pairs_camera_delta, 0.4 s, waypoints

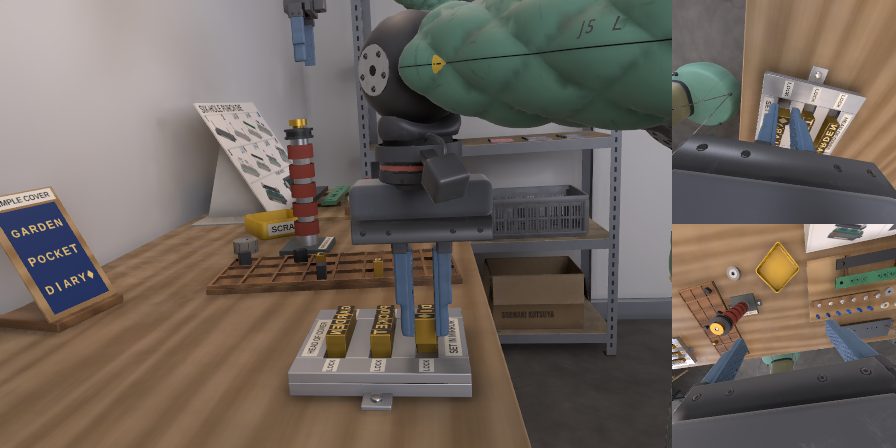R -57 -310 1061, 8 98 20, 10 -21 97, 110. L 76 82 490, 7 98 20, -99 4 16, 17. Camera 234, -7 -98 -20

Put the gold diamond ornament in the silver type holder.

R: position x=+0 y=+0 z=+0 rotation rx=-0.1 ry=+0.0 rz=+0.1 | L: position x=+1 y=+7 z=+4 rotation rx=+0.0 ry=-0.1 rz=+0.0 grip=-17
